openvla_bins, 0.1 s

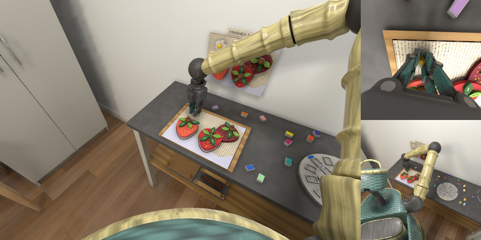R 77 -49 844, 1 69 72, 68 53 -51, 16. Base. Head -8 46. Camera 613, 0 -70 -72

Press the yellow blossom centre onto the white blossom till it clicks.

128 129 129 128 128 128 0 128 128 128 128 128
